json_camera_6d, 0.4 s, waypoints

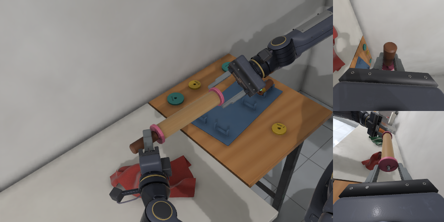R 149 -46 955, -82 57 -6, -57 -81 16, 55. L -47 71 856, -13 -70 71, -8 -70 -71, 27. Base. Camera 869, -7 -70 -71
{"right": {"position": [0.149, -0.046, 0.955], "rotation": [-0.042, -0.162, -0.986, -0.568, -0.808, 0.157], "gripper": 0.055}, "left": {"position": [-0.047, 0.071, 0.856], "rotation": [-0.988, 0.147, -0.041, -0.075, -0.703, -0.707], "gripper": 0.027}, "base": [0.000, 0.000, 0.000]}

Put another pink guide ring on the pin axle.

{"right": {"position": [0.150, -0.045, 0.956], "rotation": [-0.039, -0.163, -0.986, -0.566, -0.810, 0.156], "gripper": 0.074}, "left": {"position": [-0.047, 0.071, 0.856], "rotation": [-0.988, 0.153, -0.035, -0.083, -0.698, -0.712], "gripper": 0.000}, "base": [0.000, 0.000, 0.000]}
